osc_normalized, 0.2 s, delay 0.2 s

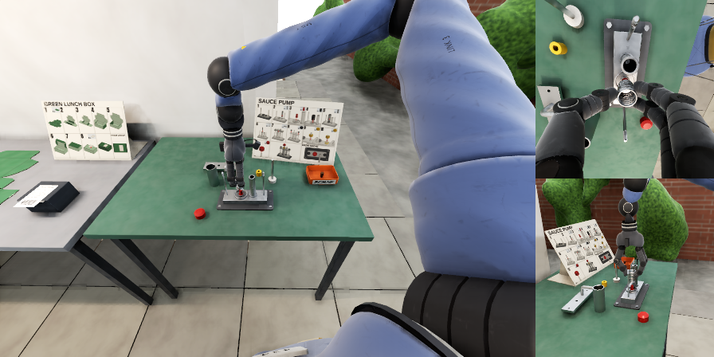R 680 -125 120, -3 1 -100, -93 37 3, 23, tips 0 -23 176, 15 23 178, -15 23 178. Camera 134 -34 609, 69 -26 -67, -36 -93 0

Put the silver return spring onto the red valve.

[-0.004, 0.002, 0.000, 0.000, 0.000, 0.000, 0.89, 0.000, 0.009, -0.003, 0.000, -0.007, -0.001, 0.000, 0.000, 0.000]
